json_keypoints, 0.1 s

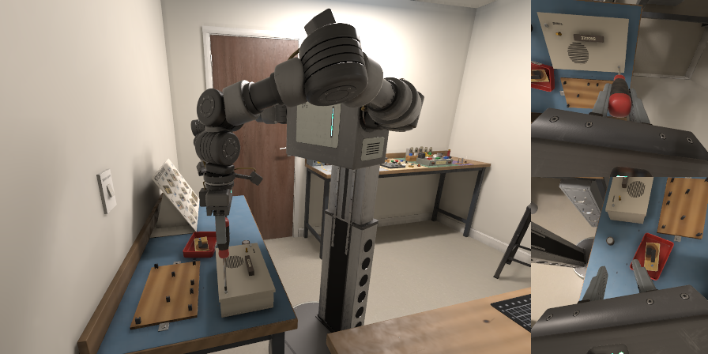R 424 -249 213, -4 57 -82, 100 7 0, 44. L 574 153 236, 1 0 -100, 48 88 0, 29. Base. Camera 762 637 518, -52 -81 -27, -84 54 0
{"right": {"points": [428.5, -317.0, 312.0, 391.7, -251.4, 213.2, 455.8, -246.9, 213.1]}, "left": {"points": [573.2, 153.7, 355.9, 585.7, 174.6, 235.9, 562.2, 131.9, 235.9]}, "base": [0.0, 0.0, 0.000]}

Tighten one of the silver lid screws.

{"right": {"points": [428.5, -317.4, 312.1, 391.6, -251.8, 213.3, 455.8, -247.3, 213.3]}, "left": {"points": [572.9, 152.7, 348.7, 578.4, 161.6, 228.7, 568.9, 142.8, 228.7]}}
